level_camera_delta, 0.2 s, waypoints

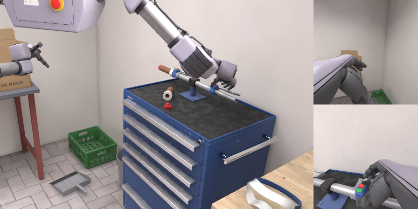R 324 506 1442, -36 73 58, 80 -9 60, 54, tips 15 12 124, 24 81 125, 5 82 126, -14 82 122, -36 83 109. L -555 441 1511, 36 67 65, 61 36 -71, 96, tips 15 12 123, 26 -105 124, 5 -106 125, -16 -106 122, -40 -102 103. Base. Camera 638, 2 40 92, 100 -5 0

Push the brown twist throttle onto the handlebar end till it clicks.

R483483503505485485501t500499500i500501500m500501500r500501500l500500500 L500500500500500500500 B500500500
